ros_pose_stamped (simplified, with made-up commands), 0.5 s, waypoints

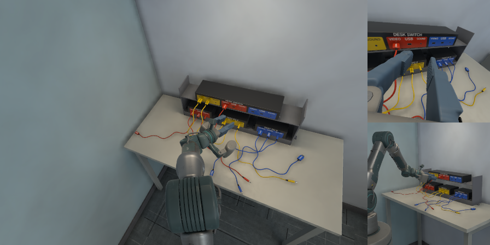R 728 138 202, 85 -44 -30, -49 -86 -14, 37. Base. Camera 151 27 945, 54 34 -77, 38 -91 -13
pose: {position: {x: 0.7281, y: 0.1383, z: 0.2017}, orientation: {x: 0.767, y: -0.246, z: 0.585, w: 0.097}}
gripper: {position: 0.0370}
base: {forward: 0.0000, left: 0.0000, turn_left: 0.000}

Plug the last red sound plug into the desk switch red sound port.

pose: {position: {x: 0.6341, y: 0.0873, z: 0.1252}, orientation: {x: 0.678, y: -0.455, z: 0.500, w: 0.290}}
gripper: {position: 0.0426}
base: {forward: -0.0001, left: 0.0000, turn_left: 0.000}
